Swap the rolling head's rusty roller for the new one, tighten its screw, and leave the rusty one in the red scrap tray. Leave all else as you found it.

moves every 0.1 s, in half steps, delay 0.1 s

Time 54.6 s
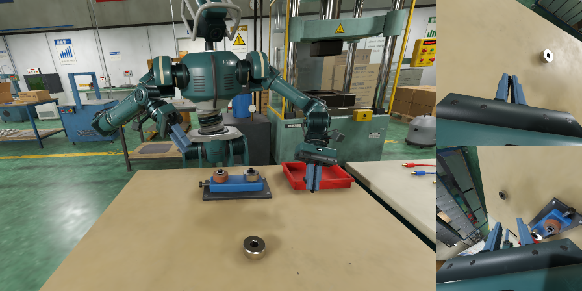C520 R475557398557569455464570562032e386549460 L563588386473576440404471507008e605552488

R560494522497466512500 L460454532501492536500
R561494520495466511500 L460456532501492536500
R561494520496464509500 L460454532501492536500
R559494521498464510500 L459454531501492536500
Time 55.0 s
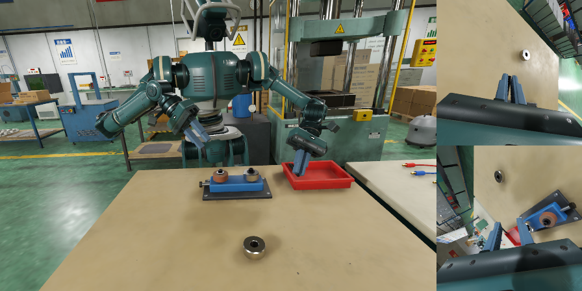C520 R488555402561573468444568548032e395548451 L555578393458567438415447501008e608553494

R559494521498466510500 L460454532501492536500
R559494521498466510500 L460454532501492536500
R559494521498464510500 L459456531499492535500
R559492521495464511500 L450466527500492533500
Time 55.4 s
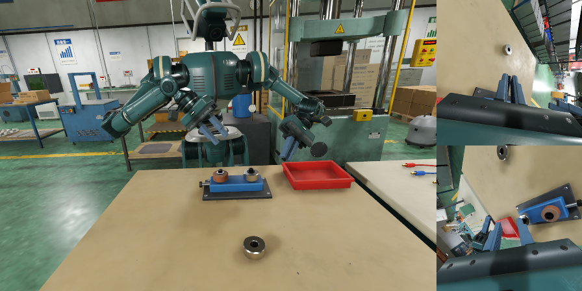C520 R501554407562577483429564530032e406546443 L546568399446554435432427496008e609555500

R557494520495466511500e565486471 L444480520501494527500
R557494520498466510500 L453496511499498515500
R559498519498466510500 L470506503499500506500
R564506519496466509500 L487508498
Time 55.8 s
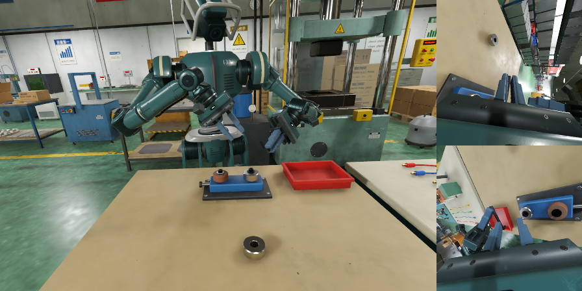C520 R513553411558581497419558508032e419542436 L535563404440543433447415493008e606560503

R564516519496468509500 L496504498
R549524514497480505500
R528526507
R510518502
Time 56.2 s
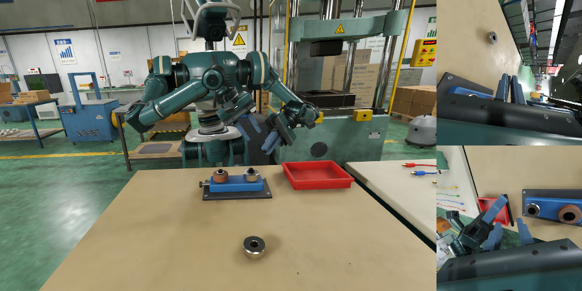C520 R526556415552585507416553488032e432539433 L534565403440542433448415493008e604561503

hold
hold
hold
R503506499
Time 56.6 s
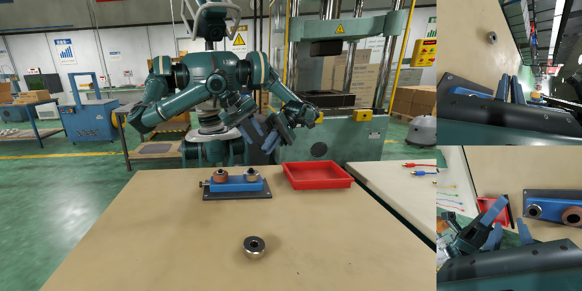C520 R527558415553585507416553488032e433540433 L534564404440542433448415493008e604561503

R506512501502502501500
R510518502
R511524501500502500500
R511528501500502500500
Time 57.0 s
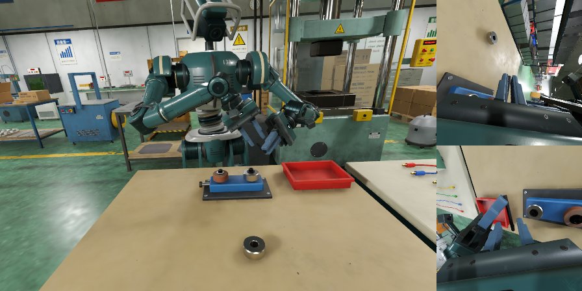C520 R529561415552585507416553490032e434541434 L534564403440542433448415493008e604561503

R513526502502502501500
R510518502502502501500
R506512501500502500500
hold
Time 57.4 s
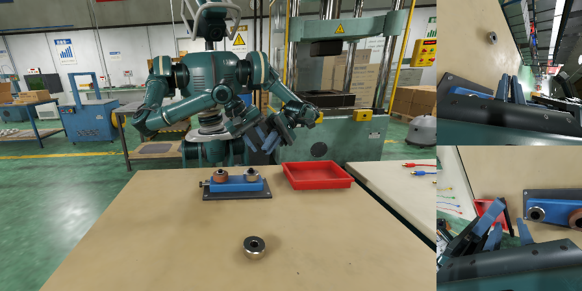C520 R531566415552585507415553491032e435543435 L534564403440542433448415493008e604561503

hold
hold
R500500500500500500468
hold
hold
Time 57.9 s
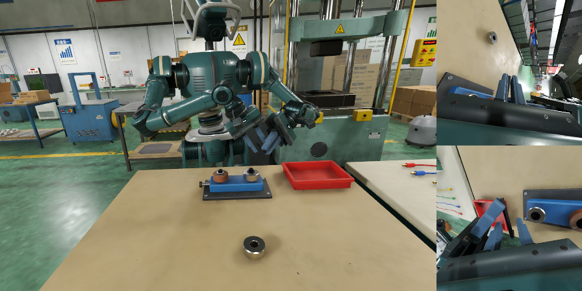C520 R531566415552585507415553491026e435543435 L534564403440542433448415493008e604561503

hold
hold
hold
hold
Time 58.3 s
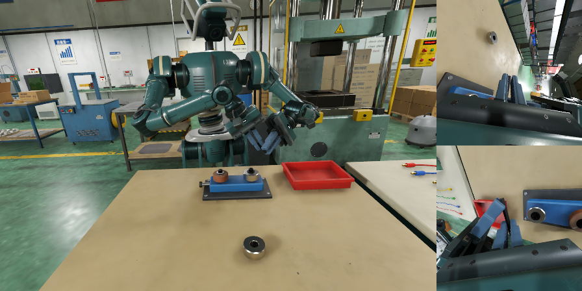C520 R531566415552585507415553491007e435543435 L534564404439543433448415493008e604561503

hold
L500500500500500500518
hold
hold
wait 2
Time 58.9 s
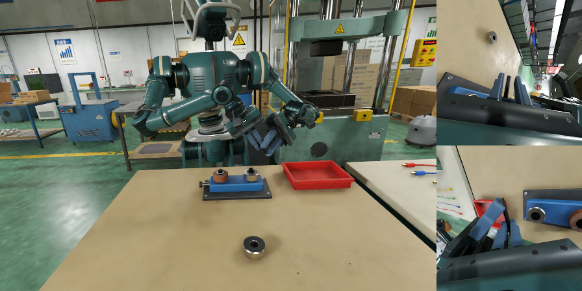C520 R531566415552585507415553491007e435543435 L534564403439543433448415493026e604561502

hold
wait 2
R485506499501502503500 L517490501
R467512500500502509500 L531482504499500497500
R445514500498504519500e477496498 L544476505496504489500
